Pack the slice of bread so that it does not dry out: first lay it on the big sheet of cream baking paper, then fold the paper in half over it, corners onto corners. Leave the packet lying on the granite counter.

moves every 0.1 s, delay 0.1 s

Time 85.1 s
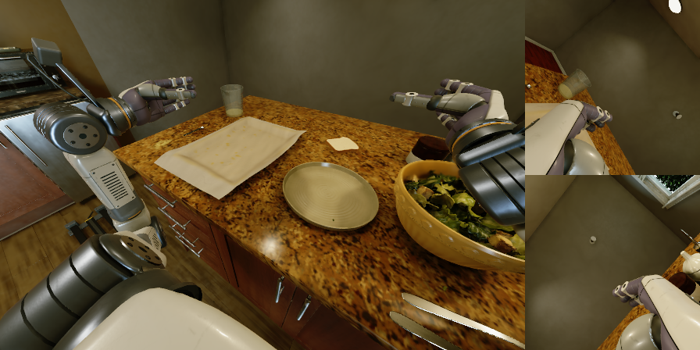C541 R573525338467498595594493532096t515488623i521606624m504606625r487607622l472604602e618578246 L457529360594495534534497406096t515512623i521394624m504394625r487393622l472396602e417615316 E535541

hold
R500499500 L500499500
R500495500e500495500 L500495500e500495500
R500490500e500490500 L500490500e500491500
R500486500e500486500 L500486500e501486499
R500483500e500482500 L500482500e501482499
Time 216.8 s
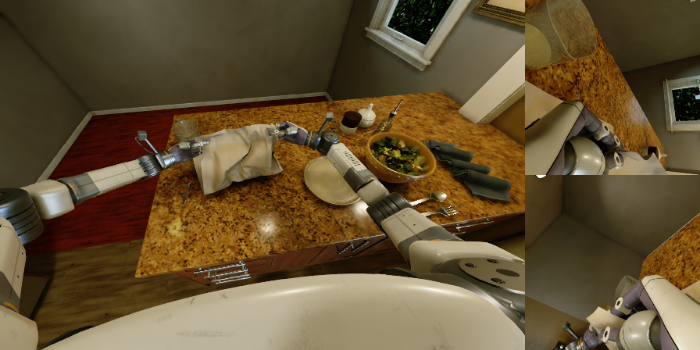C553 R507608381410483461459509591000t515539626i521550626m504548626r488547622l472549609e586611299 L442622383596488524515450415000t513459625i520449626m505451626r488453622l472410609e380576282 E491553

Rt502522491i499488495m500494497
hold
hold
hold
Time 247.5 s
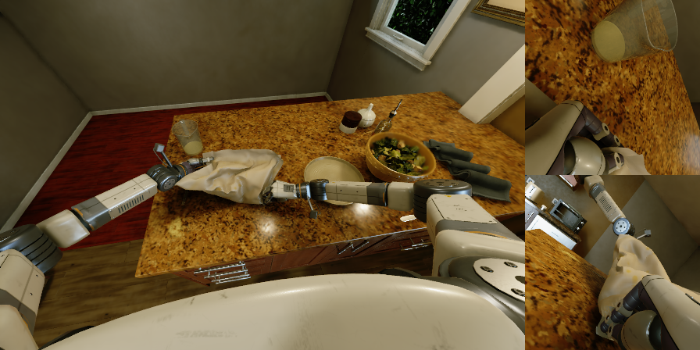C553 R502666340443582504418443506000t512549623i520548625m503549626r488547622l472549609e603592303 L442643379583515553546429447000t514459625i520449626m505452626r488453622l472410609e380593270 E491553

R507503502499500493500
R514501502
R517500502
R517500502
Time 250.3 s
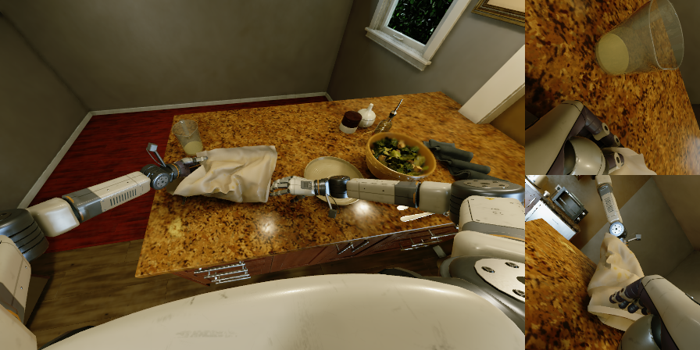C553 R519659341443580517419442502084t516495623i521594628m504594625r487595622l472595607e616586293 L434646382583514553546429447000t514459625i520449626m505452626r488453622l472410609e378584276 E491553

R501496499505501503500i500504498 L494501502
R501496499505502503500t500502500i500504498 L494501502
R501496499505502504500i500504498 L494502502
R502497499505501503500i500504498 L494502502
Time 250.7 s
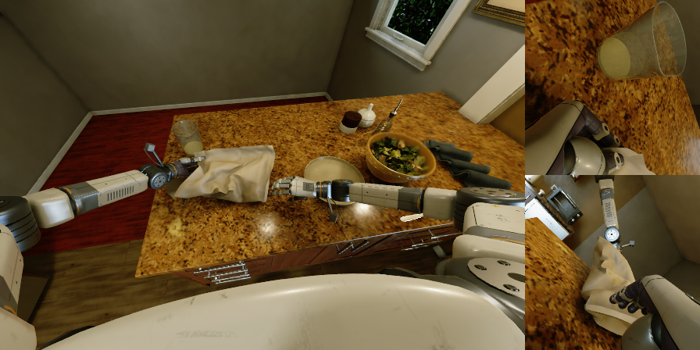C553 R520657341440576525422438499079t515499624i521594628m504594625r487595622l472596607e618588289 L431646383583514553546429447000t514459625i520449626m505452626r488453622l472410609e379577280 E491553

R501497499504501502500i500504498 L494502502
R501498499503501502500i501504498 L494501502
Ri501504498
Ri501504498 L499500501
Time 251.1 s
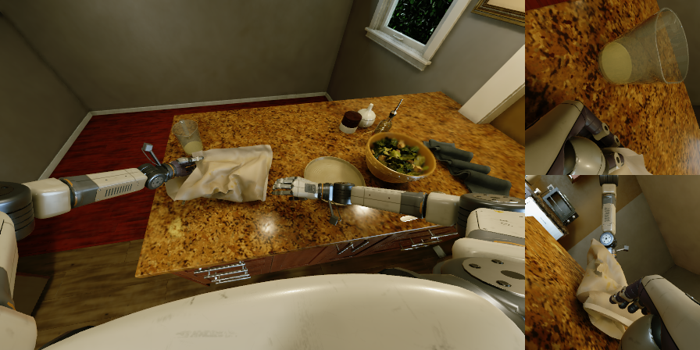C553 R520656341438573529423436497079t515499624i521593628m504594625r487595622l472596607e619589287 L429647384583515553546429447000t514459625i520449626m505452626r488453622l472410609e380573284 E491553

Ri500504498
Ri500505498
Ri500505498 L500500500
Ri500505498
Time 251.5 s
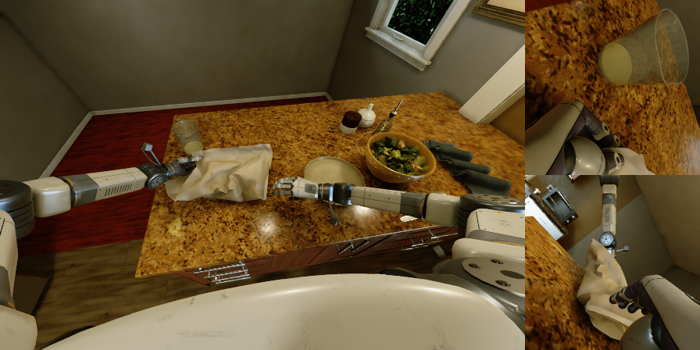C553 R520656341438573529423436497080t515499624i521594628m504594625r487595622l472596607e619589287 L429647384583515553546429447000t514459625i520449626m505452626r488453622l472410609e380572284 E491553

Ri500504498
R498500500t500506500i500506498m500495500r500496500l500496502
R491501501499500502500i500499498
R482503502499500504500t500506500m500495500r500496500
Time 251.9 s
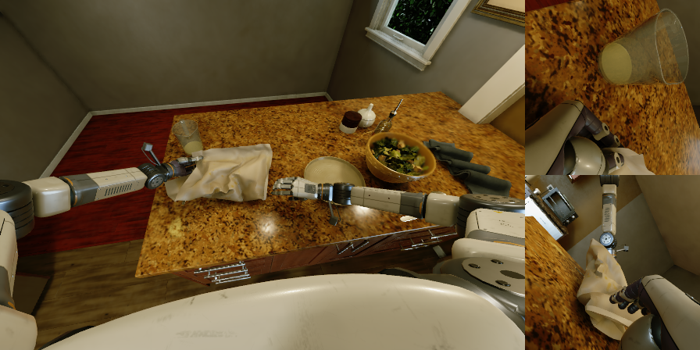C553 R519656341437572528424435498074t516503624i521595627m504590625r487592622l472592608e618590288 L429647384583515553546429447000t514459625i520449626m505452626r488453622l472410609e380572284 E491553

R476505503499501505500t499505500i500496498m500495500r500496500l500495501
R475505503498501505500i500493499r500496500
R477506502498501504500t500505500i500501500m500498500r500496500
R479505502t500501500i500498500m500499500
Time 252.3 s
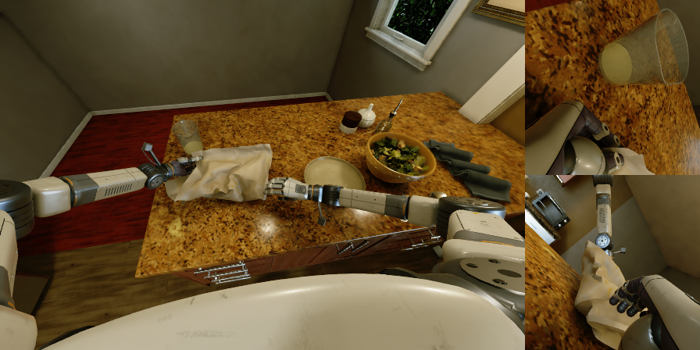C553 R508658342432569527429430500064t515508624i521589626m504586625r487587622l472587609e612597290 L429647384583515553546429447000t514459625i520449626m505452626r488453622l472410609e380572284 E491553

R481506501t500505500i500498500m500498500
R482506500t501511500i500492500m500496500
R483504499t500500501i500501500m500499500
R486502500t500495500i500499500m500501500
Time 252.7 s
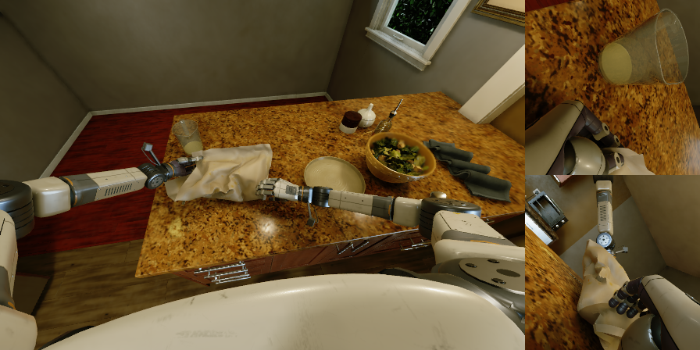C553 R500660343432568527429430500053t515516625i521585626m504583625r488586622l472587609e607602292 L429647384583515553546429447000t514459625i520449626m505452626r488453622l472410609e380572284 E491553

R487501500
R487501500
R487501499
R488500499
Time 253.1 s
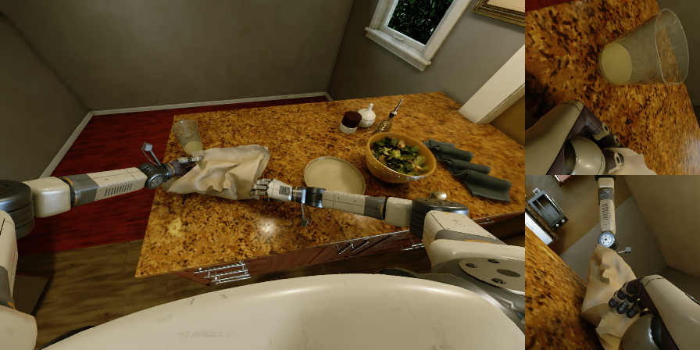C553 R495660343432568528429430500062t515508624i521585626m504585625r488586622l472587609e603604293 L429647384583515553546429447000t514459625i520449626m505452626r488453622l472410609e380572284 E491553

R492500499
R497500500
hold
hold
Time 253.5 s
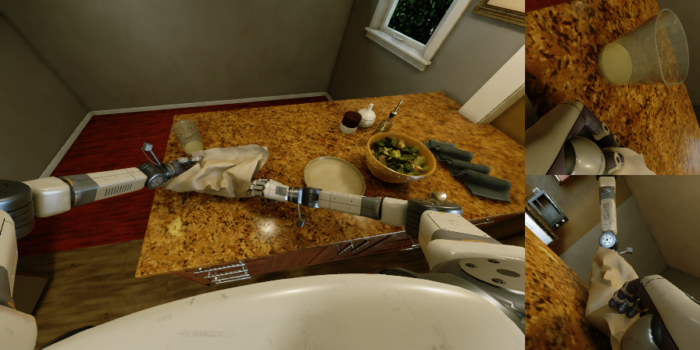C553 R493660342432568527429430500062t515508624i521585626m504585625r488586622l472587609e602604294 L429647384583515553546429447000t514459625i520449626m505452626r488453622l472410609e380572284 E491553

hold
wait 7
Rr500504500l501499501
Rr500509500l501508497
Rr500509499
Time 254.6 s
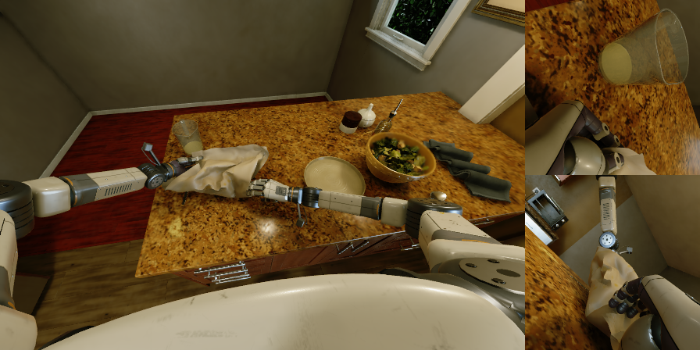C553 R493660342432568527429430500062t515508624i521585626m504585625r488588622l472588610e602604293 L429647384583515553546429447000t514459625i520449626m505452626r488453622l472410609e380572284 E491553

Rr499509499l499503499
Rr499509499l498503499
Rr499509498
Rr499509498l499503499
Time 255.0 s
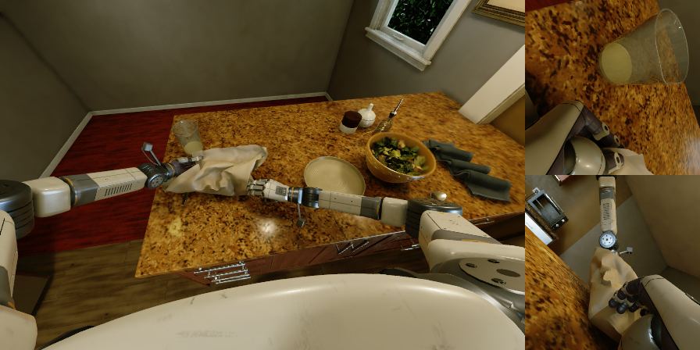C553 R493660342432568527429430500062t515508624i521585626m504585625r487600621l472592608e602604293 L429647384583515553546429447000t514459625i520449626m505452626r488453622l472410609e380572284 E491553

Rr499509498l499503499
Rr499509497l499503499
Rr499509497l499503499
Rr499509497l499503499
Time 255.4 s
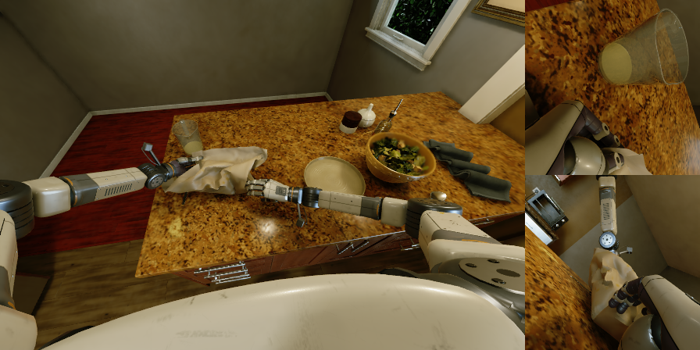C553 R493660342432568527429430500062t515508624i521585626m504585625r486611618l471596607e602604293 L429647384583515553546429447000t514459625i520449626m505452626r488453622l472410609e380572284 E491553

Rr499509496l499503499
Rr499509496l499503499
Rr499509495l499503498
Rr499508495l500503498
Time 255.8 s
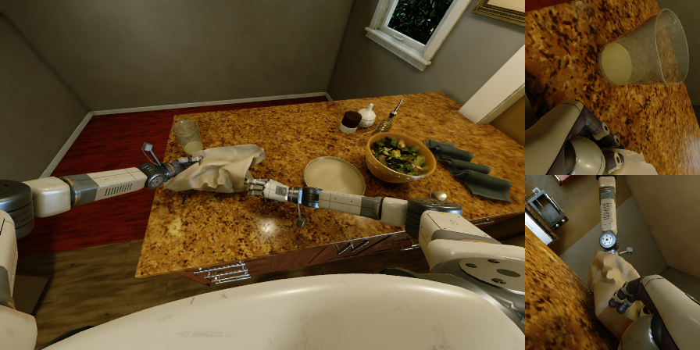C553 R493660342432568527429430500062t515508624i521585626m504585625r485622613l470599605e602604293 L429647384583515553546429447000t514459625i520449626m505452626r488453622l472410609e380572284 E491553

Rr500507496
Rr500505497
Rr500504498l499503499
Rr500503498
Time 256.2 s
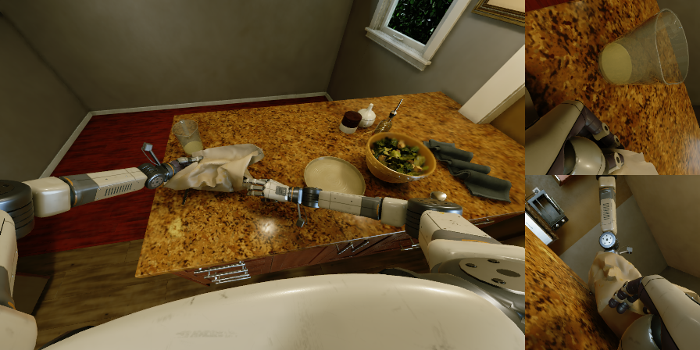C553 R493660342432568527429430500062t515508624i521585626m504585625r484630609l471598606e602604293 L429647384583515553546429447000t514459625i520449626m505451626r488453622l472410609e380572284 E491553

Rr500503498l499503499
Rr500503498l499503498
Rl499503498
Rr500502499
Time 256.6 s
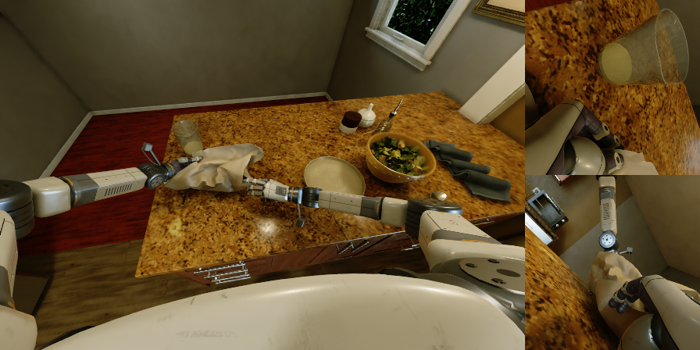C553 R493660342432568527429430500062t515508624i521585626m504585625r484633607l470601604e602604293 L429647384583515553546429447000t514459625i520449626m505451626r488453622l472410609e380572284 E491553

Rr500502499l499503498
hold
Rr500502499
Rr500502499
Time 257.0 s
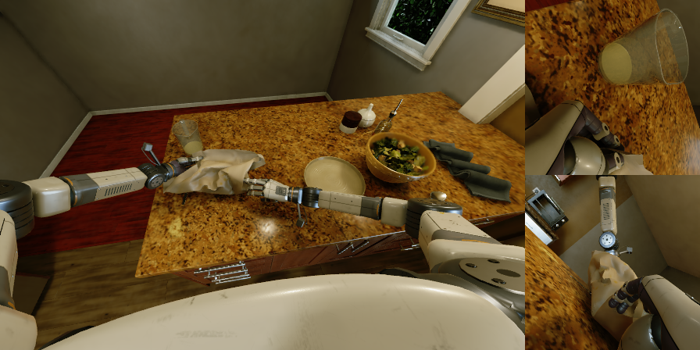C553 R493660342432568527429430500062t515508624i521585626m504585625r484635606l470601604e602604293 L429647384583515553546429447000t514459625i520449626m505451626r488453622l472410609e380572284 E491553

Rr500502498
Rr499503498
hold
Rr500502499
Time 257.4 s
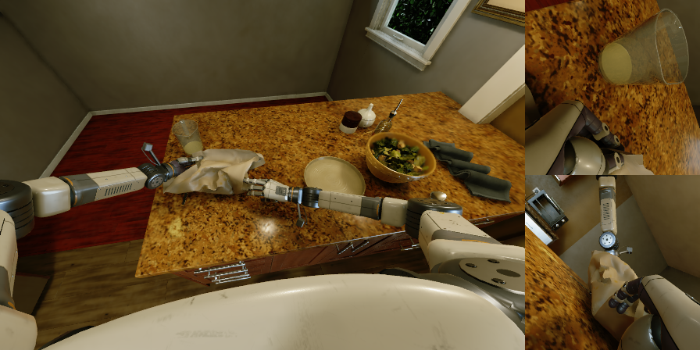C553 R493660342432568527429430500062t515508624i521585626m504585625r483639604l470601604e602604293 L429647384583515553546429447000t514459625i520449626m505451626r488453622l472410609e380572284 E491553

hold
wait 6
R506499501 L504500501
R513497503 L509500501
R516497503 L513500502
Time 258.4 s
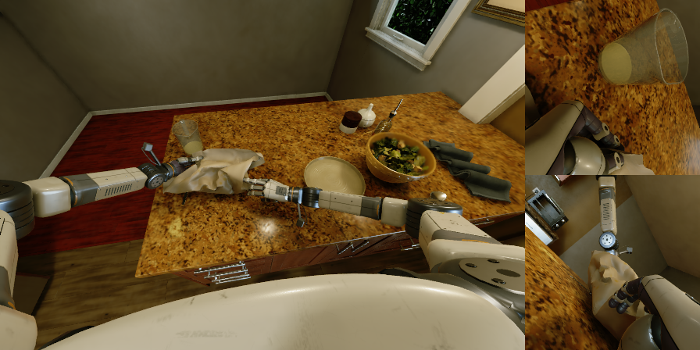C553 R495660343432568527429430500062t515508624i521585626m504585625r483640603l470601604e604603293 L430647384583514553546429447000t514459625i520449626m505451626r488453622l472410609e380574283 E491553

R516497503 L512499502
R516497503 L511499502
R516496503 L510499502
R515496502 L510499502
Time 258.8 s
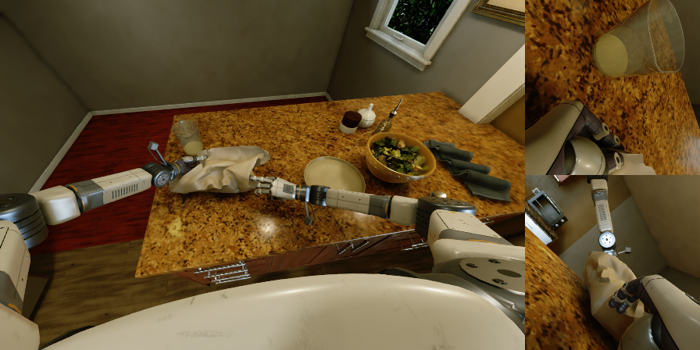C553 R501659344432568527429430500062t515508624i521585626m504585625r483640603l470601604e608600292 L435646385583515553546429447000t514459625i520449626m505451626r488453622l472410609e380583279 E491553

R515496502e508490500 L510499502
R516497502 L511499502
R518496503 L512499502
R519496502 L512500502
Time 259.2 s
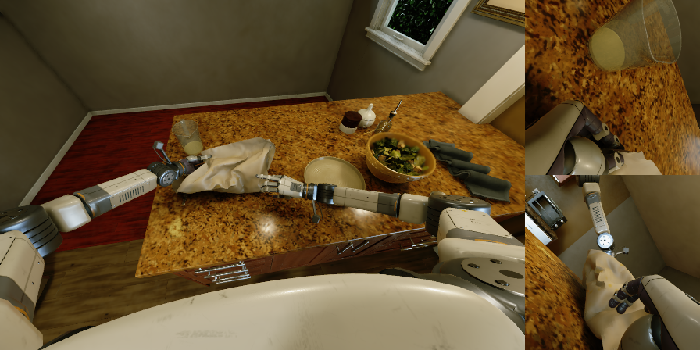C553 R508657345432568527429430500062t515508624i521585626m504585625r484640603l470601604e611596291 L440646386583515553546429447000t514459625i520449626m505451626r488453622l472410609e383589278 E491553

R519495501 L511499502
R519496501 L511499502
R519495501 L511499502
R519496501 L510499502
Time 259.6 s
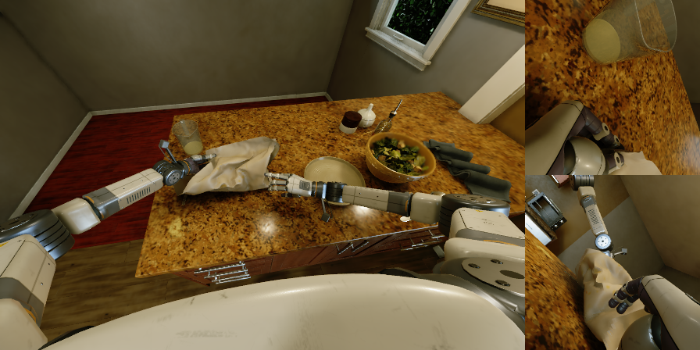C553 R516655345432568527429430500062t515508624i521585626m504585625r484640603l469601604e615593289 L445646386583515553546429447000t514459625i520449626m505451626r488453622l472410609e385593278 E491553

R519495501 L510499502
R519496501 L511500502
R519495501 L511499502
R520495501 L511499502
